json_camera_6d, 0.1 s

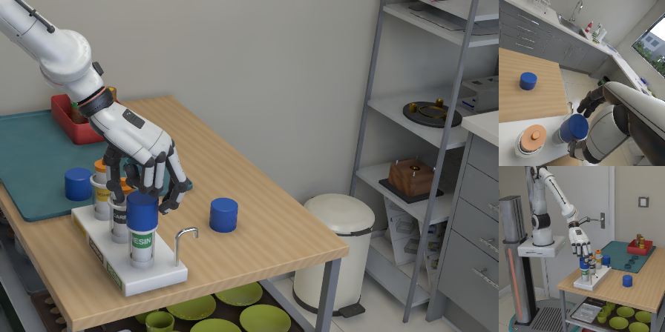R -197 58 1467, -8 89 46, 99 14 -10, 67, tips 21 22 177, 34 111 178, 9 111 178, -14 57 93, -31 55 84. Base. Camera 915, 8 -89 -46
{"arm": {"position": [-0.197, 0.058, 1.467], "rotation": [0.150, -0.441, 0.885, 0.985, 0.140, -0.098], "gripper": 0.067, "thumb": [0.021, 0.022, 0.177], "index": [0.034, 0.111, 0.178], "middle": [0.009, 0.111, 0.178], "ring": [-0.014, 0.057, 0.093], "little": [-0.031, 0.055, 0.084]}, "base": [0.000, 0.000, 0.000]}

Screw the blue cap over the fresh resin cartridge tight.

{"arm": {"position": [-0.197, 0.058, 1.467], "rotation": [0.156, -0.445, 0.882, 0.985, 0.140, -0.104], "gripper": 0.056, "thumb": [0.021, 0.030, 0.177], "index": [0.034, 0.103, 0.178], "middle": [0.009, 0.103, 0.178], "ring": [-0.014, 0.057, 0.093], "little": [-0.030, 0.055, 0.084]}, "base": [0.000, 0.000, 0.000]}
